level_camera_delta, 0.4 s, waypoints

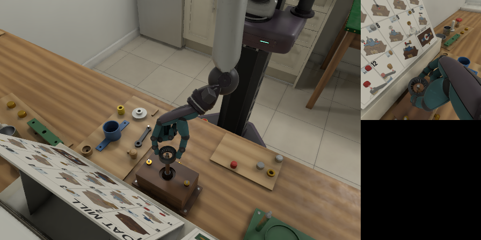R -19 548 381, -12 79 -60, -98 0 19, 27, tips 15 17 124, 15 74 125, 6 45 63, -10 42 56, -22 42 51. Base. Camera 730, 2 74 67, 100 -3 0

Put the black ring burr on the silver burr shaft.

R500561501500500500485t501518497i502483496m500500501r500499501l501500500 B500500500
